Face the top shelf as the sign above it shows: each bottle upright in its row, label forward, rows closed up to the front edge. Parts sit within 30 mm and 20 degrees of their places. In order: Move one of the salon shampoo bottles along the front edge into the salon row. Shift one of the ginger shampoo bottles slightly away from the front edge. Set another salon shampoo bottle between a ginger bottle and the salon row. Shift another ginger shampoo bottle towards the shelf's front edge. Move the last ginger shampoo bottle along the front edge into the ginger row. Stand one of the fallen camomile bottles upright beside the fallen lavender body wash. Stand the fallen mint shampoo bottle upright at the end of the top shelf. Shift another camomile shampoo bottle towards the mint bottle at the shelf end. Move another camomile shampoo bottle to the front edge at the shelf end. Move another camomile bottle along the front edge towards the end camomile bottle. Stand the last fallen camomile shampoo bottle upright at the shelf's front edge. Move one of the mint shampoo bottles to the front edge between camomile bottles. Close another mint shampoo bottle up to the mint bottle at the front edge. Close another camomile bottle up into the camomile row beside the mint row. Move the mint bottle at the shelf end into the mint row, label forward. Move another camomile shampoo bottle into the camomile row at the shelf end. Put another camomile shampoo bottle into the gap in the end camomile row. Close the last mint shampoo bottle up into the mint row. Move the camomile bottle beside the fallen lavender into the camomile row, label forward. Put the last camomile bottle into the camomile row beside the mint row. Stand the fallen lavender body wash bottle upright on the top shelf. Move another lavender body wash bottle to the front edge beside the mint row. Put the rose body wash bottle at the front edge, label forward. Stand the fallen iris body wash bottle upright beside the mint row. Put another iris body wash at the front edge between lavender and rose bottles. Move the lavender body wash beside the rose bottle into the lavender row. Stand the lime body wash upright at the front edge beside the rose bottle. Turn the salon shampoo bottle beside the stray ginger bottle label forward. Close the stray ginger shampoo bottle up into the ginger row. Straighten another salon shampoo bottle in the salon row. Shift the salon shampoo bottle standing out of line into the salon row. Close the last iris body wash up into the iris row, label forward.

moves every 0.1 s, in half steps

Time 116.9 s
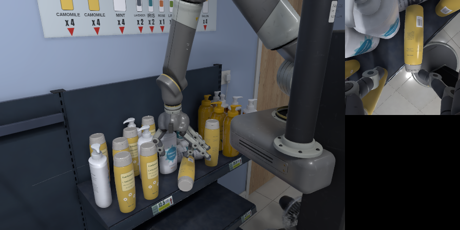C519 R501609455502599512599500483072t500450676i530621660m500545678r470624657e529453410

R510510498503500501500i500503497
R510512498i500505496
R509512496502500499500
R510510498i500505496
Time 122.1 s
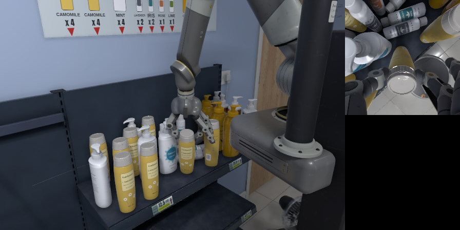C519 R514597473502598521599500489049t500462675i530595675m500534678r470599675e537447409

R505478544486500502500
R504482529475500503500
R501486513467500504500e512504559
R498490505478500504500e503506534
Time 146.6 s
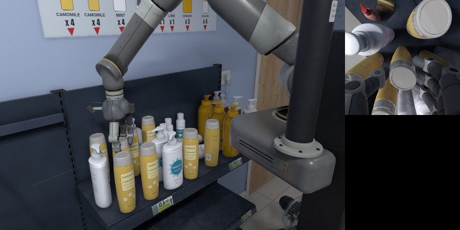C519 R450597454500600501506499600050t500464677i530529678m500537679r470529678e519464424

R501502497t500528489i500491496m500481494r500491496
Rm500479494
Rt500527490i500491498m500472493r500488497
R499498498t500526491m500471493
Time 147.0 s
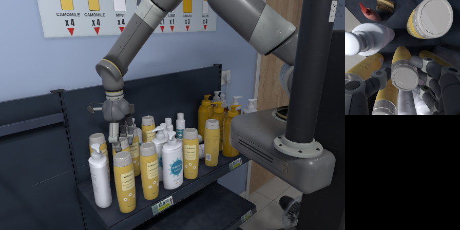C519 R450597453500600501506499600048t500468675i530523675m500539679r470527676e519464423

hold
hold
hold
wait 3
R500492500
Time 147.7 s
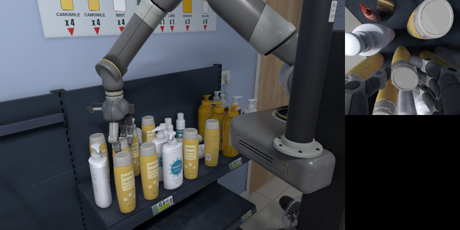C519 R450597453500600501506499600048t500467675i530523676m500539679r470527676e519464423

R500484500
R501474502
R503470501
R502476499
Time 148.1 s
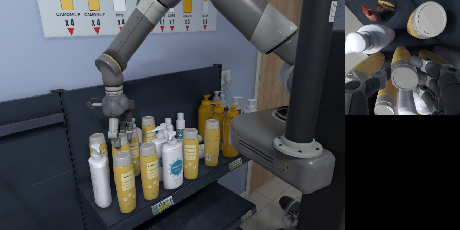C519 R450592453500600501506499600048t500468675i530523676m500539679r470526676e521462423

hold
hold
hold
R522492501
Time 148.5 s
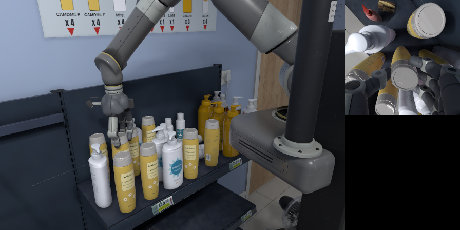C519 R450592453500600501506499600048t500468675i530523676m500539679r470526676e521461423

R545488501502502499500
R562496500504502500500
R563508497504502500500r500491498
R550516499504502498500
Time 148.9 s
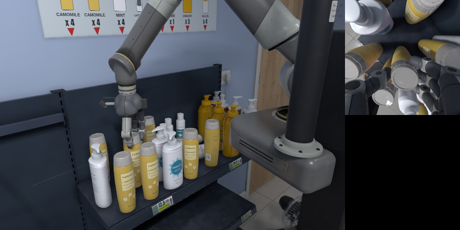C519 R463593453500600503507497600048t500468675i530523676m500539679r470526677e527456421

R533518500502502499500
R516516501500502500500
R508516503t500520494i500495498m500478495r500493498
R503510503t500507499i500498500m500492499r500498500
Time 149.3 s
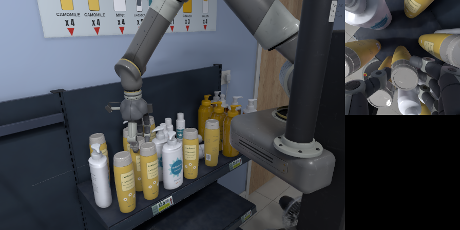C519 R466597454500600504508496600049t500467675i530523676m500539679r470526677e527456421

Rt500499500i500501500m500501500r500501500
R503500501t500498500i500502500m500502500r500502500
Rt500497500i500504500m500503500r500503500
R502502504t500497500i500505500m500504500r500505500
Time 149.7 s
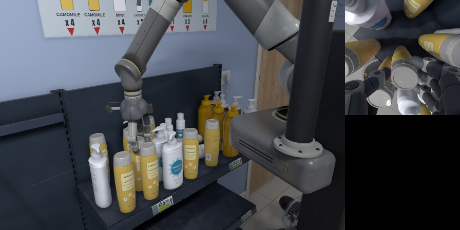C519 R466597454500600504508496600055t500464675i530526676m500542679r470529677e527456422

Rt500488500i500520501m500510499r500517500
R501500502t500486500i500517502m500506499r500514501
Rm500501499r500510501
Rt500496500i500505501m500496500
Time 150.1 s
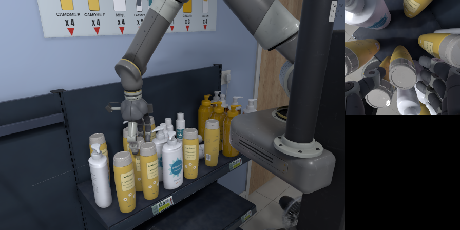C519 R466597454500600504508496600073t500452676i530543678m500548678r470543678e527456422

Rt500501500
Rm500498500r500501500
Ri500501500
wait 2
R498484501500498500500
R496468502502494499500
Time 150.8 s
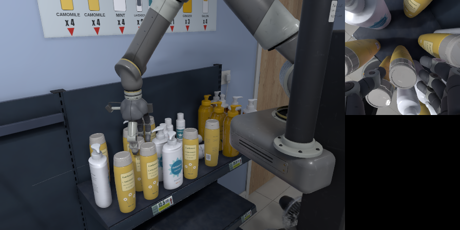C519 R466596454500600504508496600069t500453676i530544678m500545678r470544678e528456422

R486458504502480499500
R473458504502466499500t500504500i500496500m500496500r500496500
R457460493502450499500t500505500i500495500m500495500r500495500
R447464476503438501500t500505500i500495500m500495500r500495500
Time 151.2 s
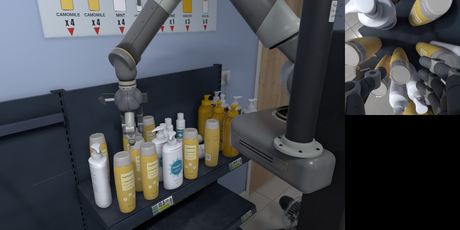C519 R460587454500600505483495598064t500455676i530542678m500542678r470542678e530454421

R438470460503430501500t500505500i500495500m500495500r500495500
R432474452503424501500t500505500i500496500m500495500r500496500
R428480449501420502500t500503500i500498500m500498500r500498500
R432484448498422501500t500510498i500495499m500495499r500495499
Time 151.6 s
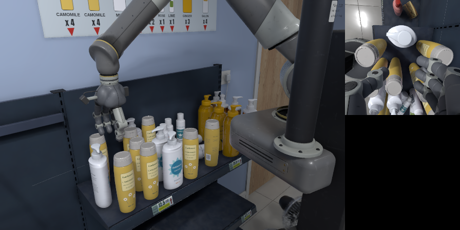C519 R445581444495600505432493573054t500460676i530537678m500537678r470537678e528456422

R442494450498428501500t500503500i500498500m500498500r500498500
R450504453500434500500t500500501i500499500m500499500r500499500
R466510465500452500500t500497501i500501500m500501500r500501500
R483510477499472498500i500501500r500501500
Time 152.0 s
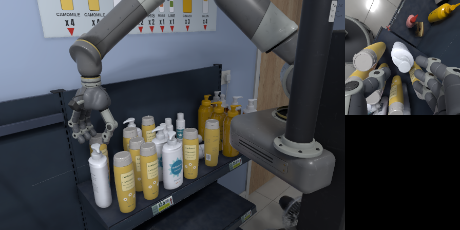C519 R435581434494600503406494533049t500463676i530535678m500535678r470535678e522461424

R495506489500486500500
hold
hold
hold
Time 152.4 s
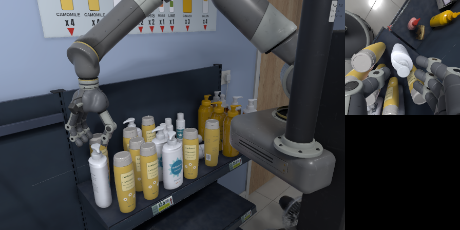C519 R434582433494600502404494527051t500462676i530536678m500536678r470536678e522461424

R499532503
R497564503t500504500i500496500m500496500r500496500
R496568502t500512500i500488500m500488500r500488500
R496550502t500512500i500488500r500488500
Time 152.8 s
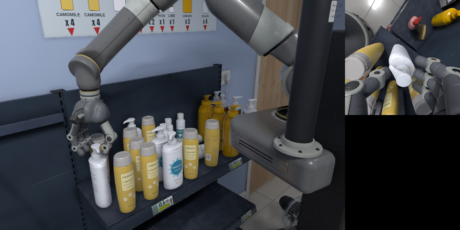C519 R433593433495600502404494527043t500466676i530532678m500532678r470531678e517466425

R502526499t500512500i500488500m500488500r500488500
Rt500512500i500488500m500492500r500488500
R504500498t500504498i500499499m500497499r500499499
R504502498t500514494i500496497m500491496r500496497
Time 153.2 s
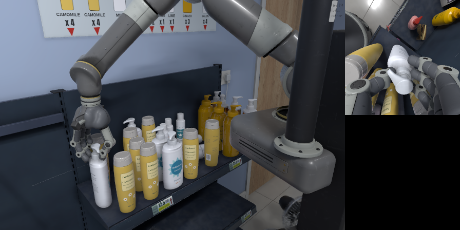C519 R433596433494600502404494527028t500475677i530518678m500527679r470519678e516467425

Rt500523489i500493496m500484494r500492496
R504500500t500526488i500490496m500481494r500489496
Ri500491497m500478493r500488496
Rt500522491i500495499r500490497
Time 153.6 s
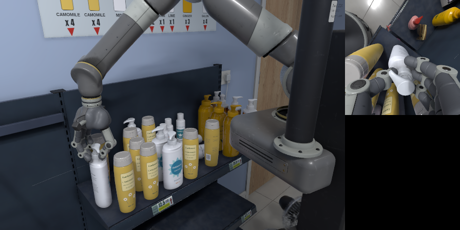C519 R434596433494600502404494527026t500479674i530510673m500528678r470518676e517467425

R500498500t500516494i500501501m500481495r500493498
Ri500503502
R500498500499500498500
hold
hold
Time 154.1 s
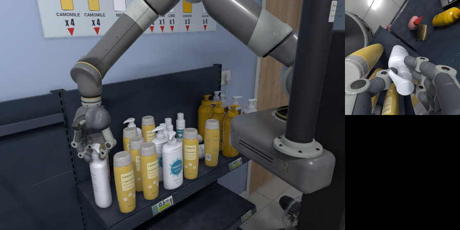C519 R434596433494600502404494527026t500478675i530511675m500527678r470518677e516467425

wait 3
R502492499
R502484499
R500474500t500518493m500480494
R501468502t500521491i500498499m500479493r500491497
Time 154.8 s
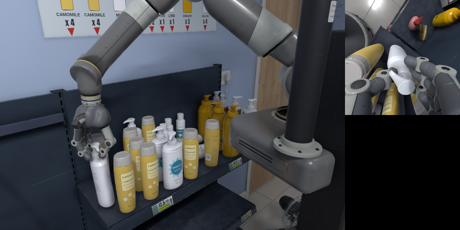C519 R434594433495600502404494527026t500478675i530511675m500528679r470519677e517466425

R501472502t500523490i500497498m500477492r500489496
Rt500524489i500496498m500476492r500488496
Rt500525489i500496499m500474492r500487496
Rm500474491
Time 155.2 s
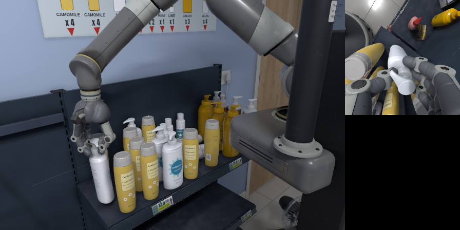C519 R434591433495600502404494527025t500479675i530508673m500528679r470518677e518465425

hold
R502494499
hold
hold
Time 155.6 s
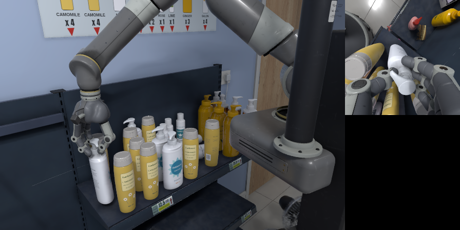C519 R434591433495600502404494527025t500480675i530506673m500528679r470519678e518465425

hold
R503480507500506500500
R508460516500512500500
R512426530500520500500
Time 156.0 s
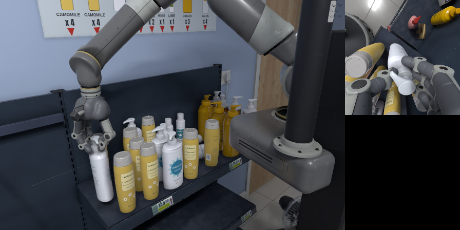C519 R434588435495600502405494531025t500480675i530506673m500528679r470519678e520463425

R517400541500528500500
R519382551500534500500
R521378554500538500500t500523489m500473490r500486494
R523378555502538499500
